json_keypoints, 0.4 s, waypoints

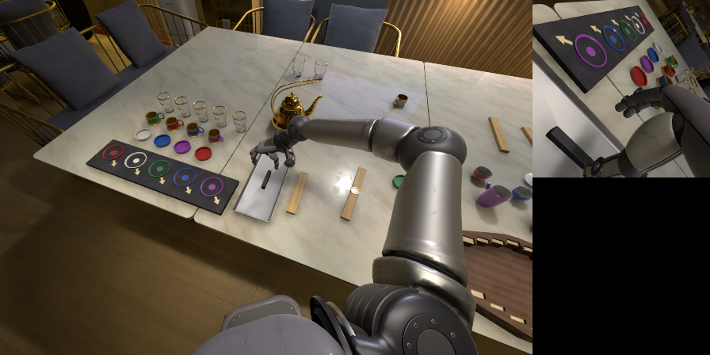R 557 -133 114, 0 0 -100, 56 83 0, 65, tips 13 0 105, 20 76 105, 5 79 105, -8 34 55. Base. Head -15 55. Camera 120 -20 674, 55 -15 -82, -26 -97 0
{"arm": {"points": [556.9, -133.5, 233.9, 532.8, -168.8, 113.9, 580.7, -98.2, 113.9], "thumb": [12.8, -0.5, 104.5], "index": [19.6, 75.7, 105.4], "middle": [5.2, 79.2, 105.3], "ring": [-8.0, 34.1, 55.3]}, "base": [0.0, 0.0, 0.000], "head": [-0.262, 0.958]}

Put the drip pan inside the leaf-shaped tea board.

{"arm": {"points": [557.2, -137.6, 167.5, 542.1, -159.7, 47.5, 572.2, -115.3, 47.5], "thumb": [12.7, 17.8, 104.5], "index": [19.6, 63.9, 105.5], "middle": [5.2, 60.6, 105.4], "ring": [-7.9, 34.1, 55.2]}, "base": [-0.1, 0.0, 0.000]}
